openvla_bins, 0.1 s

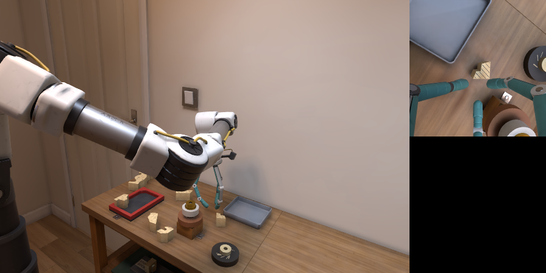R 30 241 932, 8 99 11, -51 13 -85, 33, tips 0 -23 199, 20 11 200, -19 11 200. Base. Camera 1394, 4 -95 -31

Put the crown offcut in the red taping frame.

130 131 127 127 130 128 48 128 128 128 128 128 128 128 128 128 128 128 128
